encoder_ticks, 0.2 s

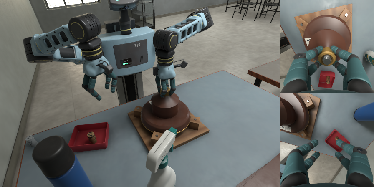R joints 125 45 -98 91 -65 106 -67, 463 -212 1146, 0 0 -100, 43 -90 0, 42, tips 19 -29 131, 19 29 131, -19 29 131, -19 -29 131. L joints 122 19 -106 88 -60 87 57, 463 39 1065, 0 0 -100, 99 -11 0, 16, tips 20 15 130, 19 -17 131, -19 -17 131, -19 16 131. Torso joints 664. Base. Camera 959 -211 1459, -78 22 -58, 33 94 -9
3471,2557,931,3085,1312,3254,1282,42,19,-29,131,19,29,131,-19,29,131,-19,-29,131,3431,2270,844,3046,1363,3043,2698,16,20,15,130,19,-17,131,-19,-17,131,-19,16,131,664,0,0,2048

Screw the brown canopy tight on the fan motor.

3471,2556,931,3085,1312,3254,1283,42,19,-29,131,19,29,131,-19,29,131,-19,-29,131,3386,2280,899,3049,1316,3077,2288,1,19,-2,122,19,12,116,-19,10,117,-19,-12,116,664,0,0,2048
